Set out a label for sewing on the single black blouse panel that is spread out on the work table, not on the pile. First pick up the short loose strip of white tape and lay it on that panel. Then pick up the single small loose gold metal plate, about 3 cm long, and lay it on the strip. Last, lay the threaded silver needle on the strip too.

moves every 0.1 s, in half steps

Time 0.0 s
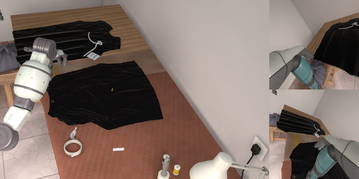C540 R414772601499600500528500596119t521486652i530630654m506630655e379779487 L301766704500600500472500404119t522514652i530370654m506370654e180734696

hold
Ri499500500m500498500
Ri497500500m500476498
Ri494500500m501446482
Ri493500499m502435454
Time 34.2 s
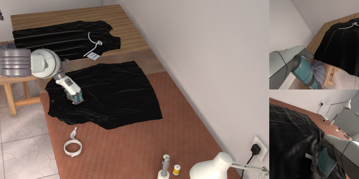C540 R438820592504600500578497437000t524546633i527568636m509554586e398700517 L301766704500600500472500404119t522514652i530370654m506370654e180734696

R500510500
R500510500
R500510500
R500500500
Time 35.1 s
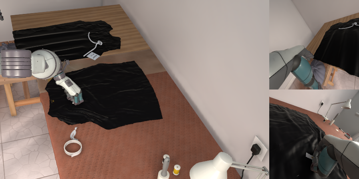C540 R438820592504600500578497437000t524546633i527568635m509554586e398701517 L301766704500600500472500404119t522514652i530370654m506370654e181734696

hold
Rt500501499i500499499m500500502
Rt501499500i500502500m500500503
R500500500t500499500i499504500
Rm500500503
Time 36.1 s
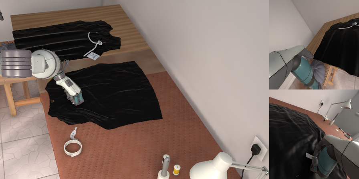C540 R438820592504600500578497437000t524545633i527572635m509554593e398700517 L301766704500600500472500404119t522514652i530370654m506370654e181734696

R500490500t500497500i499503500
R500478502500496500500t500496500i499504500
R497466505498484500500t500496500
R491460510498472500500
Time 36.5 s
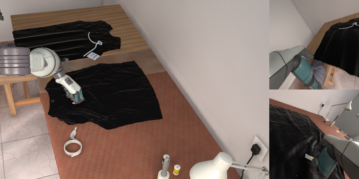C540 R438818592504600500579497439002t524542633i527575635m509554593e397696516 L301766704500600500472500404119t522514652i530370654m506370654e181734696

R487466520500466502500
R483478527500464502500
R481492530500462500500
R479498530500462500500
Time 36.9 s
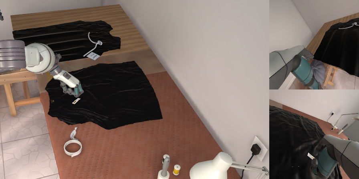C540 R435811597504600500592497461004t524541633i526576635m509554593e394689515 L301766704500600500472500404119t522514652i530370654m506370654e181734696

R478502532502462500500
R478506534502464500500
R481512528500468500500
R484516523500476500500
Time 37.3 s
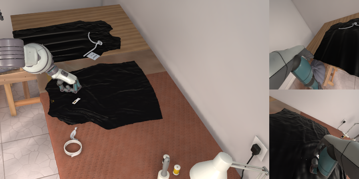C540 R430813604503600501600497491004t524541633i526576635m509554593e393688515 L301766704500600500472500404119t522514652i530370654m506370654e181734696

R491510512502486500500
hold
hold
hold
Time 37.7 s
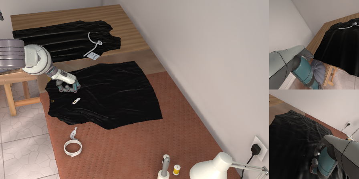C540 R428814606503600502600497497004t524541633i526576635m509554593e393689515 L301766704500600500472500404119t522514652i530370654m506370654e181734696

R504506511
R505514522
R506520526
R506520526500502500500
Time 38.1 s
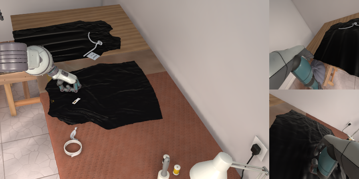C540 R429816609503600502600497497004t524541633i526576635m509554593e396694516 L301766704500600500472500404119t522514652i530370654m506370654e181734696

R504518519
R502516511
hold
hold
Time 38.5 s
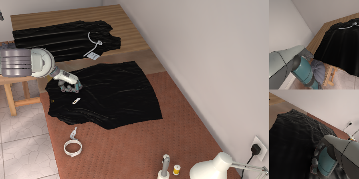C540 R430819612503600502600497496004t524541633i526576635m509554593e398700517 L301766704500600500472500404119t522514652i530370654m506370654e181734696

hold
hold
R500504500
R500506500
R500510500
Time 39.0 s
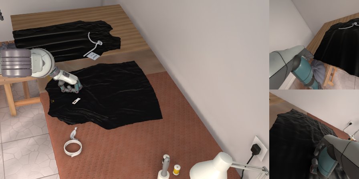C540 R430820612503600502600497496004t524541633i526576635m509554593e398700517 L301766704500600500472500404119t522514652i530370654m506370654e181734696

R500510500
R500510500
R500500500
hold
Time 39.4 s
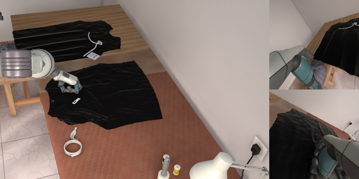C540 R430821612503600503600497496003t524541633i527575635m509554593e398701517 L301766704500600500472500404119t522514652i530370654m506370654e180734696

hold
hold
hold
hold
Rt500504500i500498500
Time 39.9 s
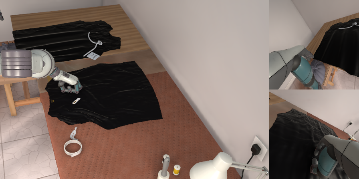C540 R430821612503600502600497496003t524541633i527575635m509554593e398701517 L301766704500600500472500404119t522514652i530370654m506370654e181734696

Rt500506500i500495500
hold
Rt500504500i500495500
Ri500495500
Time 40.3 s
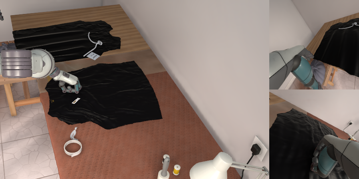C540 R430821612503600502600497496000t524547633i527570635m509554593e398701517 L301766704500600500472500404119t522514652i530370654m506370654e181734696

Rt500503500i500495500
Rt500503500i500495500
Rt500504500i501496499
Rt500504500i501495499
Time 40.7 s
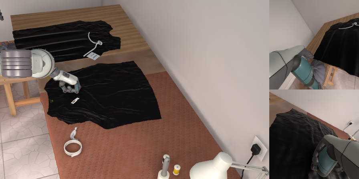C540 R430820612503600502600497496000t524550634i528565635m509554593e398701517 L301766704500600500472500404119t522514652i530370654m506370654e181734696

Rt500505500
R500502500t501502499i500498499m500500499
Rt501504497i500496497m500500496
hold
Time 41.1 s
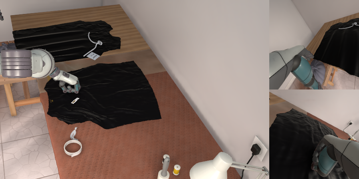C540 R430820612503600502600497496000t523550633i528565635m509554590e398701517 L301766704500600500472500404119t522514652i530370654m506370654e181734696

Ri501496498m500500496
Rm500500496
Rm500500496
Rm500500496
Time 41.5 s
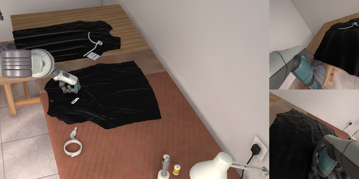C540 R430821612503600502600497496000t523550633i528565635m509554585e398701517 L301766704500600500472500404119t522514652i530370654m506370654e181734696

Rm500500496
hold
R500498500m500501497
R500490500
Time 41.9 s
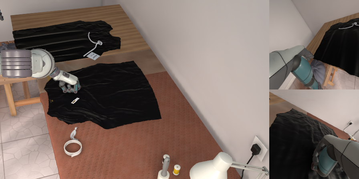C540 R430820612503600502600497496000t523550633i528565635m509555581e398701517 L301766704500600500472500404119t522514652i530370654m506370654e181734696

R500482500
R500476502
R500476502
R500486500
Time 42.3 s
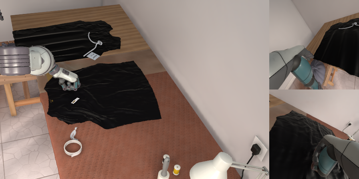C540 R430816612503600503600497496000t523550633i528565635m509555581e397697517 L301766704500600500472500404119t522514652i530370654m506370654e181734696

hold
hold
Rt501503499i500498499m500500501
Rt501502499i500499499m500499502
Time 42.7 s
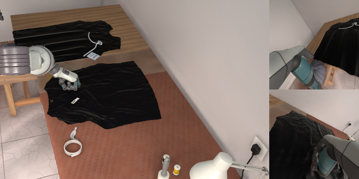C540 R430816612503600502600497496000t523550633i528565635m509555581e397697517 L301766704500600500472500404119t522514652i530370654m506370654e181734696

Rm500499503
Rm500500503
R500498500m500500502
R501492496t501502499
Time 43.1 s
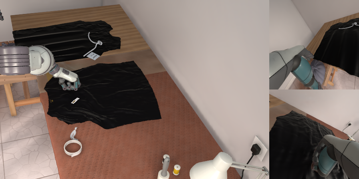C540 R430815612503600502600497496000t523550633i528566635m509555584e397697517 L301766704500600500472500404119t522514652i530370654m506370654e181734696

R500484492500502500500m500500501
R501484478500514500500i501499500
R505488462500528500500t501501499
R509494455500534500500
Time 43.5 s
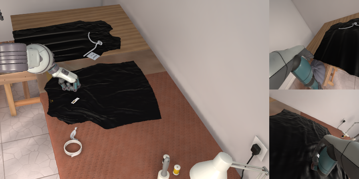C540 R430812606503600502598497482000t524549633i529566636m509555585e395693516 L301766704500600500472500404119t522514652i530370654m506370654e180734696

R508498457500536500500i500499499
R508500457500538500500
R506502456498538500500
R506504456498538500500
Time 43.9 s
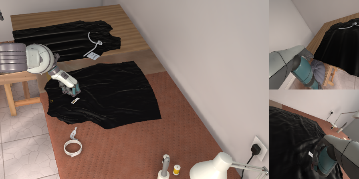C540 R432812597504600501590497456000t524549633i528566635m509555585e395692515 L301766704500600500472500404119t522514652i530370654m506370654e180734696

R506506456500538500500
R507508463500532502500
R505508470498524501500
R502508482498512500500
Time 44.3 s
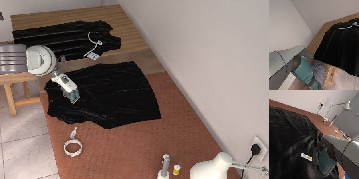C540 R433814590504600501579497438000t524549633i528566635m509555585e395693514 L301766704500600500472500404119t522514652i530370654m506370654e180734696

hold
hold
hold
R497496514500488500500t500500499i500501500m500500501
R492494527500476500500t500495500i499506501m500500503
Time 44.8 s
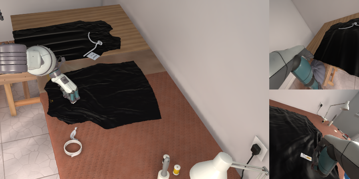C540 R433814590504600500580497441000t524549633i528566635m509555585e395693515 L301766704500600500472500404119t522514652i530370654m506370654e181734696

R490494533500468500500t500489500i498513500m500500506
R490494535500464500500t500487500i498513500m500500507
R490494533500462500500
R490496533500462500500t500496500
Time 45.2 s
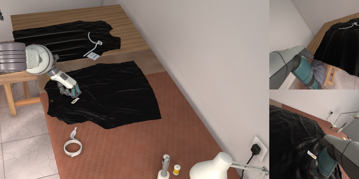C540 R431813597504600501593497463010t523536633i526580635m509554593e394691515 L301766704500600500472500404119t522514652i530370654m506370654e181734696

R492498533500462500500
R490500533500464500500
R491506531502468500500t501501501i500499500
R492510527502474500500
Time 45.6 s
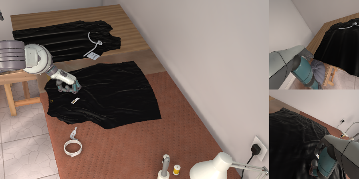C540 R429813604503600502599497489011t524536633i526581635m509555593e394690515 L301766704500600500472500404119t522514652i530370654m506370654e181734696

R496508516502484500500
hold
hold
hold
